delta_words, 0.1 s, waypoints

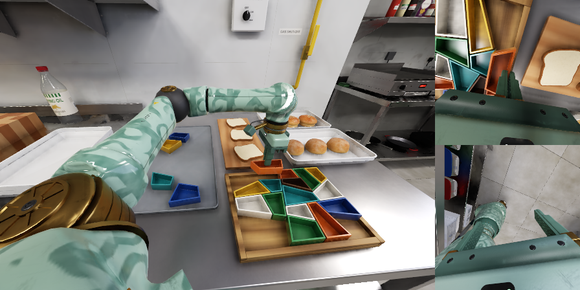R 398 215 -186, 0 100 0, 63 0 -77, 110. L 170 339 406, 0 100 -1, -9 1 100, 3. Base. Head 50 34. Camera 1303, 0 56 83, 100 0 0

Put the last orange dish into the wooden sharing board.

R left 1 tipaway 0 L down 6 away 2 cw 1 close 3 B500501500 E497502
